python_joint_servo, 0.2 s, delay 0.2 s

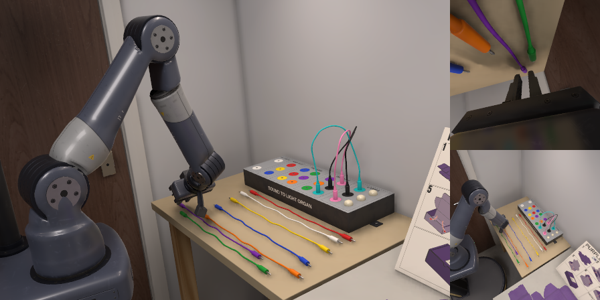R joints -14 51 106 78 53 28, 388 264 29, -12 78 -62, -99 -15 0, 17. Torso joints 535. Base. Camera 61 -956 554, 34 89 -30, 91 -39 -11
arm.servo_j([-0.249, 0.898, 1.857, 1.368, 0.925, 0.490])
arm.gripper.move(0.017)
torso.move(0.535)
base.move(0.000, 0.000, 0.000)

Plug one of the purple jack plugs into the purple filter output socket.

arm.servo_j([-0.266, 0.944, 1.844, 1.407, 0.913, 0.448])
